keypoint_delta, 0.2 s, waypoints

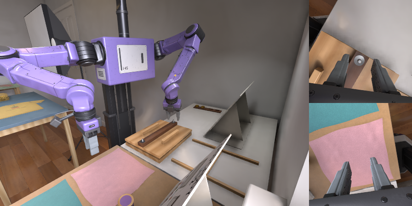R -243 327 473, 0 100 0, -67 0 74, 40. L 101 368 817, 12 94 31, 94 -1 -35, 46. Base. Camera 1239, -1 32 95, 100 3 0

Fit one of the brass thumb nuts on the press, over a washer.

R500500500 L532490539496500503491503487 B500500500
